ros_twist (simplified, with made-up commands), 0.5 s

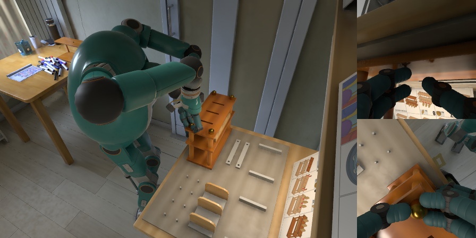R 315 -270 188, 0 2 -100, -49 87 1, 10, tips 0 -14 129, 12 11 130, -12 14 131. L 359 -185 43, 47 -64 -61, 80 59 0, 12, tips 0 15 145, 12 -14 147, -12 -14 147. Base. Camera 323 -867 753, -6 75 -66, 100 4 -5

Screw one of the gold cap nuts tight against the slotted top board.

right_twist: {linear: {x: -0.004, y: -0.002, z: -0.001}, angular: {x: 0.00, y: 0.02, z: -1.54}}
right_gripper: {position: 0.000}
right_thumb: {thumb_x: 0.000, thumb_y: 0.000, thumb_z: 0.000}
right_index: {index_x: 0.000, index_y: 0.004, index_z: 0.002}
right_middle: {middle_x: 0.000, middle_y: 0.000, middle_z: 0.000}
left_twist: {linear: {x: 0.000, y: 0.000, z: 0.000}, angular: {x: 0.00, y: 0.00, z: 0.00}}
left_gripper: {position: 0.014}
left_thumb: {thumb_x: 0.000, thumb_y: 0.000, thumb_z: 0.000}
left_index: {index_x: 0.000, index_y: 0.000, index_z: 0.000}
left_middle: {middle_x: 0.000, middle_y: 0.000, middle_z: 0.000}
cmd_vel: {linear: {x: 0.000, y: 0.000}, angular: {z: 0.000}}
